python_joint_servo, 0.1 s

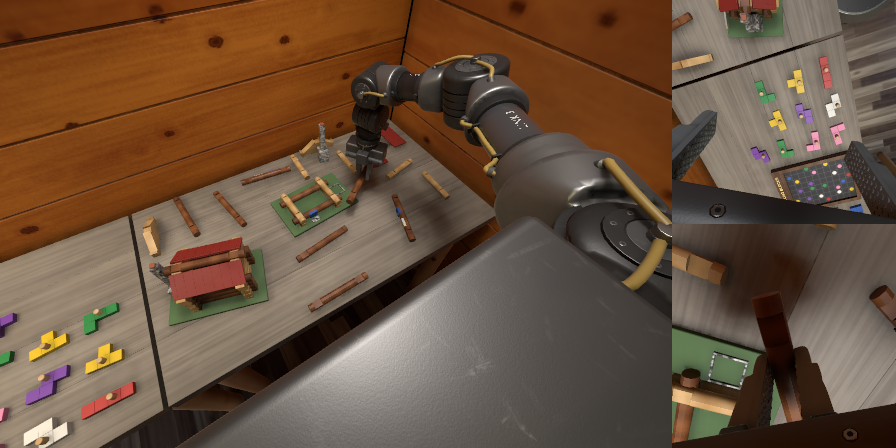R joints 81 41 -101 60 -71 3 -14, 592 -443 888, 0 0 -100, -82 -57 0, 20. L joints 143 30 -133 100 -72 42 -153, 509 299 1264, 0 0 -100, -85 53 0, 110. Torso joints 816. Base. Camera 112 -39 1501, 49 -31 -82, -53 -85 0
right.servo_j([1.411, 0.709, -1.768, 1.042, -1.247, 0.045, -0.252])
right.gripper.move(0.020)
left.servo_j([2.501, 0.515, -2.313, 1.737, -1.259, 0.734, -2.667])
left.gripper.move(0.110)
torso.move(0.816)
base.move(0.000, 0.000, 0.000)

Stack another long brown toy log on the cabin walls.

right.servo_j([1.398, 0.571, -1.734, 0.907, -1.278, 0.042, -0.081])
right.gripper.move(0.013)
